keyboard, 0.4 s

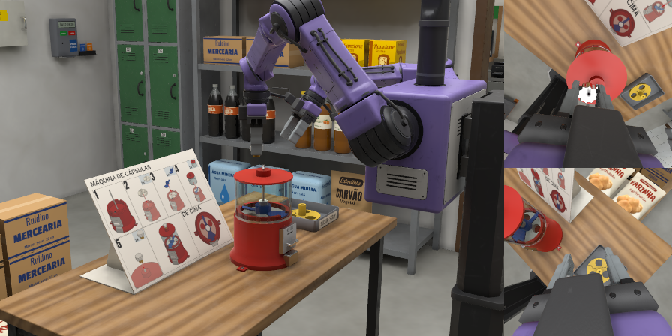R 116 375 1861, -54 82 -19, -32 0 95, 60. L 12 346 1558, 0 100 -1, 0 1 100, 33. Base. Camera 1420, 0 25 97, 100 0 0

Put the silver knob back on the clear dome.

L> d10 f16 w14 q1 x33
